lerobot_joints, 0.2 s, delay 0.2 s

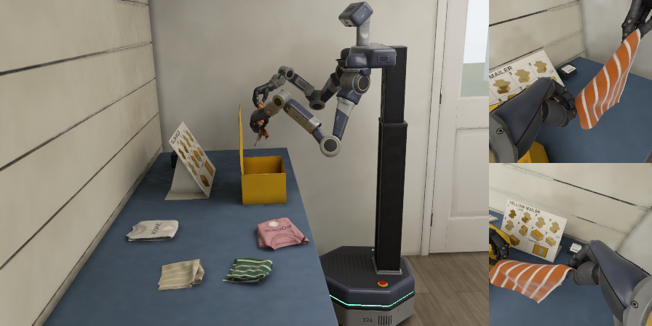R joints 46 56 -59 108 51 -71 40, 541 -106 308, 14 44 -89, 97 11 21, 0, tips 14 42 125, 21 53 126, 3 49 126, -13 47 121, -27 49 110. L joints 37 32 -43 107 43 -77 16, 517 94 233, 5 -45 -89, -96 23 -17, 1, tips 15 -41 122, 21 -57 125, 4 -57 124, -12 -53 121, -28 -55 109. Torso joints 637. Base. Camera 270 2323 728, 14 -95 -29, -99 -13 -4
{"right_j1.pos": 46.3, "right_j2.pos": 56.3, "right_j3.pos": -59.4, "right_j4.pos": 107.7, "right_j5.pos": 50.8, "right_j6.pos": -71.1, "right_j7.pos": 40.3, "right_grip.pos": 0, "right_thumb_x.pos": 14.2, "right_thumb_y.pos": 42.3, "right_thumb_z.pos": 124.9, "right_index_x.pos": 21.4, "right_index_y.pos": 53.2, "right_index_z.pos": 126.5, "right_middle_x.pos": 3.4, "right_middle_y.pos": 49.1, "right_middle_z.pos": 125.6, "right_ring_x.pos": -12.6, "right_ring_y.pos": 47.2, "right_ring_z.pos": 121.1, "right_little_x.pos": -27.1, "right_little_y.pos": 49.2, "right_little_z.pos": 109.6, "left_j1.pos": 37.0, "left_j2.pos": 31.9, "left_j3.pos": -43.3, "left_j4.pos": 106.9, "left_j5.pos": 42.8, "left_j6.pos": -77.4, "left_j7.pos": 16.1, "left_grip.pos": 1, "left_thumb_x.pos": 15.4, "left_thumb_y.pos": -41.1, "left_thumb_z.pos": 122.1, "left_index_x.pos": 21.1, "left_index_y.pos": -56.7, "left_index_z.pos": 124.7, "left_middle_x.pos": 3.8, "left_middle_y.pos": -57.1, "left_middle_z.pos": 124.4, "left_ring_x.pos": -12.4, "left_ring_y.pos": -52.8, "left_ring_z.pos": 121.4, "left_little_x.pos": -27.6, "left_little_y.pos": -54.8, "left_little_z.pos": 109.4, "t1.pos": 636.8, "forward.pos": 0.0, "left.pos": 0.0, "turn_left.pos": 0.0}

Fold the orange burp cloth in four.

{"right_j1.pos": 46.3, "right_j2.pos": 56.4, "right_j3.pos": -59.4, "right_j4.pos": 107.7, "right_j5.pos": 50.8, "right_j6.pos": -71.1, "right_j7.pos": 40.3, "right_grip.pos": 0, "right_thumb_x.pos": 16.7, "right_thumb_y.pos": 57.2, "right_thumb_z.pos": 119.6, "right_index_x.pos": 20.1, "right_index_y.pos": 41.8, "right_index_z.pos": 122.3, "right_middle_x.pos": 3.9, "right_middle_y.pos": 45.4, "right_middle_z.pos": 123.9, "right_ring_x.pos": -12.6, "right_ring_y.pos": 47.4, "right_ring_z.pos": 121.1, "right_little_x.pos": -27.1, "right_little_y.pos": 49.2, "right_little_z.pos": 109.6, "left_j1.pos": 37.0, "left_j2.pos": 31.9, "left_j3.pos": -43.3, "left_j4.pos": 106.9, "left_j5.pos": 42.8, "left_j6.pos": -77.4, "left_j7.pos": 16.1, "left_grip.pos": 16, "left_thumb_x.pos": 15.3, "left_thumb_y.pos": -31.0, "left_thumb_z.pos": 124.5, "left_index_x.pos": 21.1, "left_index_y.pos": -61.7, "left_index_z.pos": 125.6, "left_middle_x.pos": 3.9, "left_middle_y.pos": -61.3, "left_middle_z.pos": 125.5, "left_ring_x.pos": -12.4, "left_ring_y.pos": -62.2, "left_ring_z.pos": 121.4, "left_little_x.pos": -27.6, "left_little_y.pos": -64.4, "left_little_z.pos": 109.4, "t1.pos": 636.8, "forward.pos": 0.0, "left.pos": -0.1, "turn_left.pos": 0.0}
